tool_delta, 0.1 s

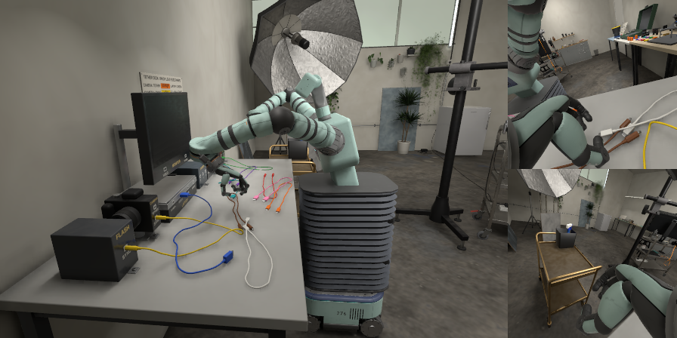R 44 280 1778, -24 87 44, 88 0 48, 16, tips 14 20 91, 14 59 91, 6 37 62. L -69 336 852, 12 89 -44, -97 0 -26, 17, tips 14 -19 90, 14 -60 92, 5 -36 62. Base. Camera 423, -1 27 96, 100 2 0

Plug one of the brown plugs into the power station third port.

R500500500500500500501t500500500i500500500m500500500 L502500522500500500498t500500500i500502499m500500499 B500500500
